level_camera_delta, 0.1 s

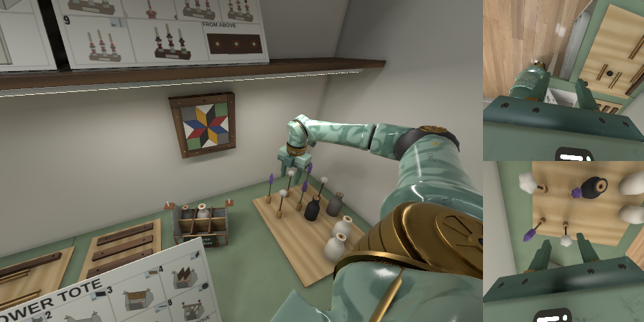R 193 434 526, 0 100 1, 71 1 -70, 50. L -626 401 -105, 0 100 0, -42 0 91, 50. Base. Head -42 34. Camera 1461, 0 56 83, 100 0 0

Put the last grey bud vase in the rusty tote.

R557499502500506500500 L500500500 B500500500 E501500
